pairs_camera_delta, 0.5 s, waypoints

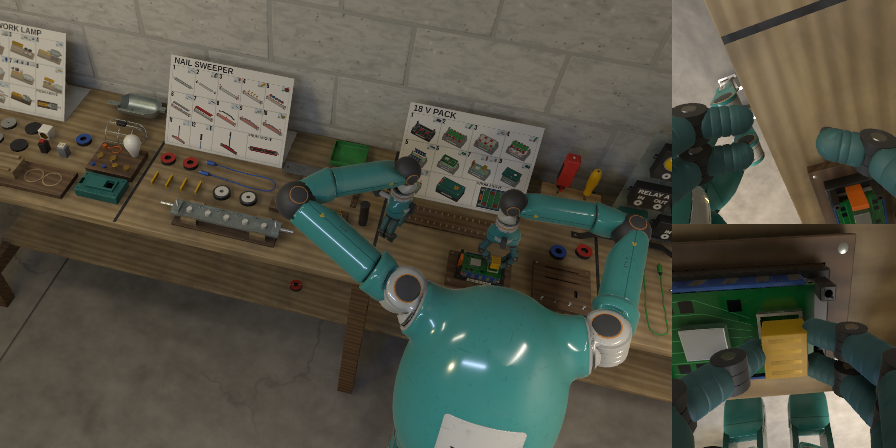R 461 104 1786, 0 68 73, 97 17 -15, 19, tips 0 -18 144, 12 18 147, -12 19 146. L 164 18 1723, -6 64 76, 57 -60 55, 33, tips 0 26 129, 12 -24 131, -12 -24 131. Base. Camera 1485, 6 -65 -76

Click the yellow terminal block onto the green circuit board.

R: position x=-2 y=+5 z=+5 rotation rx=-4.7 ry=+2.4 rz=-1.8 grip=-15 thumb thumb_x=+0 thumb_y=+36 thumb_z=-22 index index_x=+0 index_y=-31 index_z=-15 middle middle_x=+0 middle_y=-30 middle_z=-15 | L: position x=+0 y=+0 z=+0 grip=+1 thumb thumb_x=+0 thumb_y=+0 thumb_z=+0 index index_x=+0 index_y=+0 index_z=+0 middle middle_x=+0 middle_y=+0 middle_z=+0 | base forward=+0 left=+0 turn_left=+0.0
